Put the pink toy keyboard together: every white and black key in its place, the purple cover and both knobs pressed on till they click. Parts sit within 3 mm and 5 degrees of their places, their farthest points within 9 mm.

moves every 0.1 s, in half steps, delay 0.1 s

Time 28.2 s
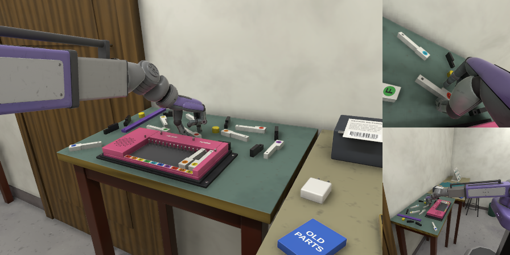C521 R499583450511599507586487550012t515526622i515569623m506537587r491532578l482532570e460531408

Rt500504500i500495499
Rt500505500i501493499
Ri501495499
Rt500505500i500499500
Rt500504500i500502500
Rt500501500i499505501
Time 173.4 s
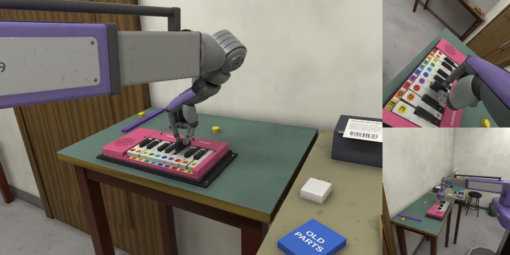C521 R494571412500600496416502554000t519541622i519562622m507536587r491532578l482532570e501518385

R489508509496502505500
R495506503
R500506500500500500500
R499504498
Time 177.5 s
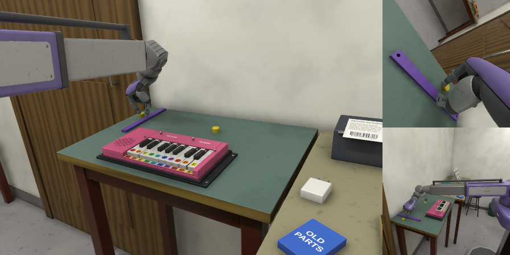C521 R457578493517594529413501549003t519533622i521566623m507536587r491532578l482532570e465525445

Ri500499500
hold
Ri500501500
R501496497i500502500
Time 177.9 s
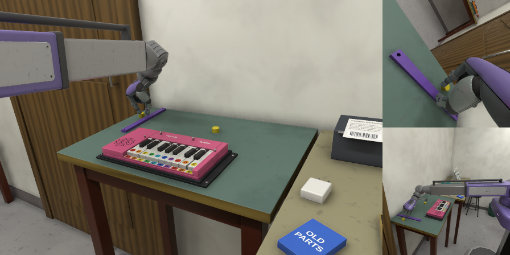C521 R457578493517594529413501549003t519533622i521566623m507536587r491532578l482532570e465525445

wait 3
R502502496t496494500i495501500
R502508496501500502500t496492500i495503500
R504516495
R502518496t499496500i498502500
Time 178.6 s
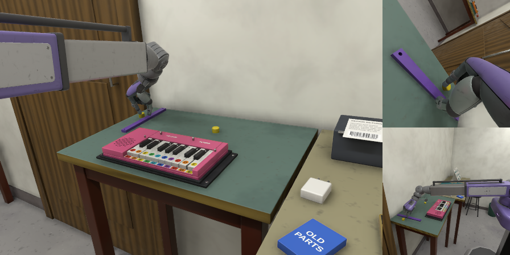C521 R457579493517594530413500549010t515528622i517568623m507536587r491532578l482532570e465526444

R502520496
R501520497
R501512497
hold
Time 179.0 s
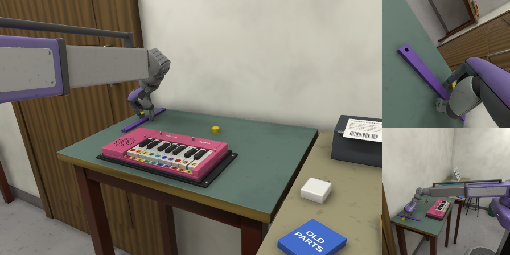C521 R458583493516594530413500549012t515525622i515570623m507536587r491532578l482532570e466530444

hold
Rt501502500i500496499
Rt501505500i501493499
Ri500494499
Rt501505500i500499500
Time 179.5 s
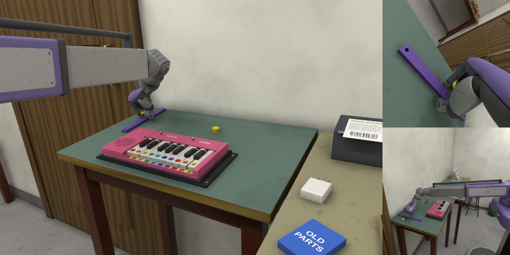C521 R458583492517594530413500549009t514527622i516565622m507536587r491532578l482532570e466530444

Rt501505500
Rt501505500
Rt501505500
Rt501505500i500499500
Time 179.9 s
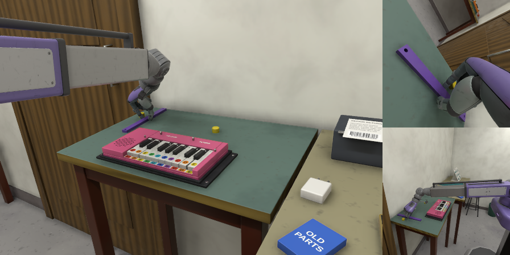C521 R458583492517594530413500549005t514530622i516565622m507536587r491532578l482532570e466530444

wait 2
Rt502504499i500501500
Rt502508497i500495499m500499497r500499497l501500499
Rt502510497i501493499m500498496r500499496l502499496
Rt502508497m500498496
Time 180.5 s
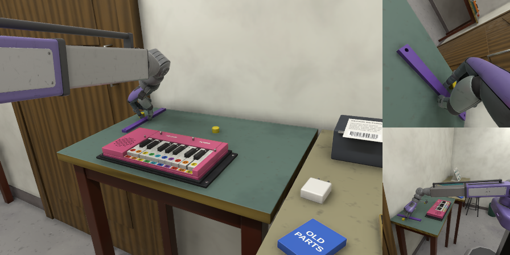C521 R458583493517594530413500549002t514534622i515565623m507536586r491531577l482532569e466530444

Rm500498496r500499496l502499496
Rt502509497i501492498m500498496r500499496l501499496
Rm500498496r500499496l501499496
Rt502509498m500499496r500499496l501499496
R499494498m500499496r500499496l501500497
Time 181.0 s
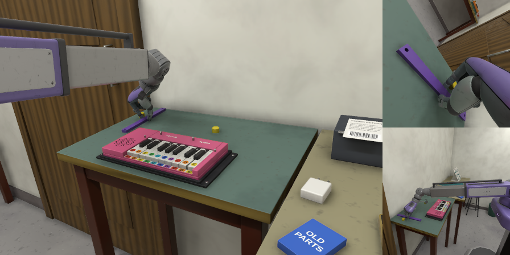C521 R458583493517594530413500549000t514534622i515564622m507533580r491530573l483530563e466531444

R499486498i501492499m500499496r500499496
R504468491503504501500t502508498i501494499m500499496r500499496l500501499
R509444480502512499500t501505499i501496500m500501498
R519432455500528500500m500501500r500501498l500501502
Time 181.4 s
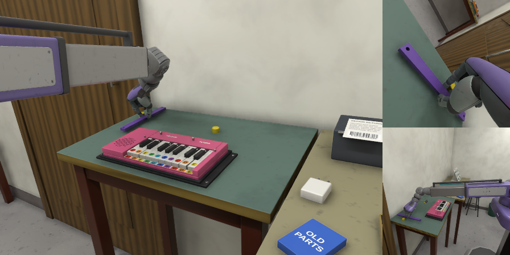C521 R458581492517594530413500550000t515534622i515565623m507532575r492529569l483530560e466528443

R529434427500548500500t500504498m500501502r500501500l500501503
R539450402500562500500m500501503l500500504
R545472391499570498500
R547490387499574498500t500506498i500495499l501500502
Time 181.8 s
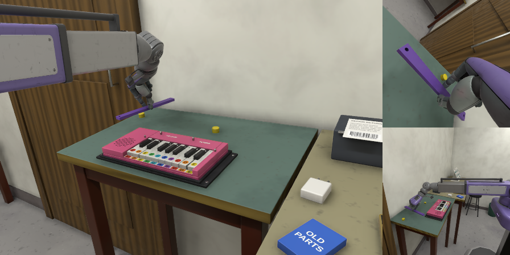C521 R464569479525594524432500573000t514533622i516565623m507533576r492530569l483531561e462518426

R547498385499576498500t500508498i500494499m500500499
R547498385499576498500i501493499m500500498r500500498l501500500
R550498385499576498500t501509498i501492499m500500497r500500496l501500499
R550498385499578498500i501491498m500499497l501500498
